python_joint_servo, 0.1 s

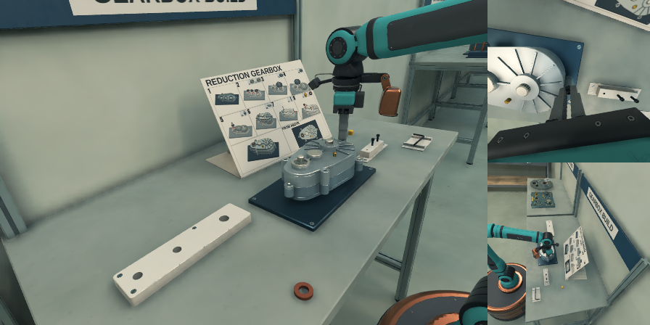R joints 11 -17 116 0 80 150, 475 -82 101, 0 0 -100, 32 -95 0, 8. Camera 181 633 382, 62 -66 -42, -75 -65 -8
arm.servo_j([0.194, -0.291, 2.030, -0.002, 1.401, 2.623])
arm.gripper.move(0.008)

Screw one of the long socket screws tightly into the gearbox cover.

arm.servo_j([0.192, -0.290, 2.027, -0.002, 1.404, 2.624])
arm.gripper.move(0.023)
